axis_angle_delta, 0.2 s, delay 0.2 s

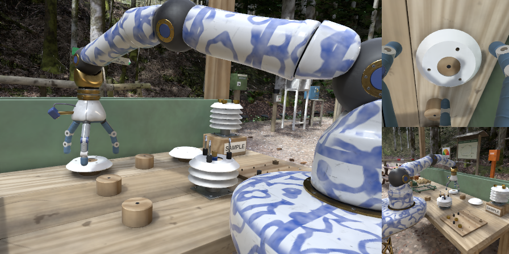R 662 229 60, 0 1 -100, 91 -42 0, 138, tips 0 -77 146, 67 38 146, -67 38 147. Camera -109 438 266, 80 -57 -16, -58 -82 4

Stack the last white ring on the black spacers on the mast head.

position: 0.6 -0.2 -2.7; rotation: -0.02 0.01 1.00 0.5; gripper: 13.9; thumb: 0.0 0.0 0.1; index: 0.0 0.0 0.0; middle: 0.0 0.0 0.0
